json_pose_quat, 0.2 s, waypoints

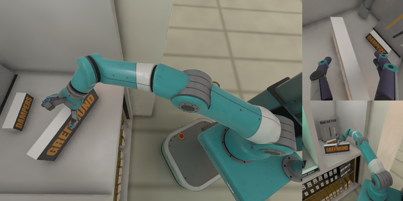R 613 -368 133, 72 1 -70, 33 -89 32, 96, tips 0 -56 123, 10 55 124, -10 55 124. Camera 441 -92 641, -23 -34 -91, -89 46 6
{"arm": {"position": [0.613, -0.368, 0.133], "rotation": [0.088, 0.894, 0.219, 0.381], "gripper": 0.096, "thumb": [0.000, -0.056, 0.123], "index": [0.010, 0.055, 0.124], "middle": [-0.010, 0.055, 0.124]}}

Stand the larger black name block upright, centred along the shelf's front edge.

{"arm": {"position": [0.614, -0.369, 0.108], "rotation": [0.087, 0.894, 0.219, 0.381], "gripper": 0.080, "thumb": [0.000, -0.047, 0.122], "index": [0.010, 0.045, 0.123], "middle": [-0.010, 0.045, 0.123]}}
